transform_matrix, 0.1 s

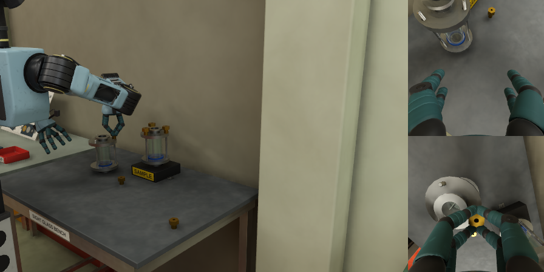R 510 -28 174, 0 0 -100, 81 -59 0, 0, tips 19 -3 130, 19 7 130, -19 6 130, -19 -6 130. L 352 139 135, 18 -49 -85, -94 -35 1, 108, tips 19 62 131, 19 -62 131, -19 -62 131, -19 62 131. Base. Camera -738 -1191 617, 84 48 -27, 50 -87 0
right matrix: 0.591 0.807 0.000 0.510 0.807 -0.591 -0.001 -0.028 -0.001 0.001 -1.000 0.174; gripper: 0.000; thumb: 0.019 -0.003 0.130; index: 0.019 0.007 0.130; middle: -0.019 0.006 0.130; ring: -0.019 -0.006 0.130
left matrix: 0.304 -0.935 0.182 0.352 -0.794 -0.354 -0.494 0.139 0.526 0.006 -0.850 0.135; gripper: 0.108; thumb: 0.019 0.062 0.131; index: 0.019 -0.062 0.131; middle: -0.019 -0.062 0.131; ring: -0.019 0.062 0.131
base: 0.000 0.000 0.000

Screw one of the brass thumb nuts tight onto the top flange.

right matrix: 0.949 0.314 0.006 0.510 0.314 -0.949 -0.005 -0.029 0.004 0.006 -1.000 0.174; thumb: 0.018 0.007 0.124; index: 0.019 -0.010 0.121; middle: -0.019 -0.010 0.121; ring: -0.019 0.012 0.120
left matrix: 0.303 -0.935 0.181 0.352 -0.795 -0.354 -0.493 0.138 0.525 0.005 -0.851 0.135
